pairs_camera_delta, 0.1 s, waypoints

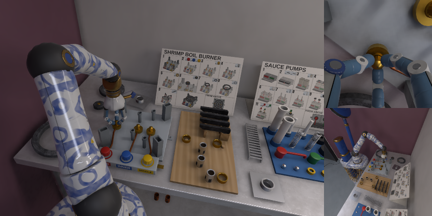R -208 59 946, -6 78 62, 6 63 -78, 12, tips 0 -15 145, 11 7 146, -12 7 146. Base. Camera 701, 6 -78 -62

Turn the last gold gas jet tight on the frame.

position x=+0 y=-2 z=-1 rotation rx=+0.2 ry=-3.2 rz=-2.5 grip=-12 thumb thumb_x=+0 thumb_y=+0 thumb_z=+1 index index_x=+1 index_y=+0 index_z=+0 middle middle_x=-1 middle_y=+0 middle_z=+0 | base forward=+0 left=+0 turn_left=+0.0
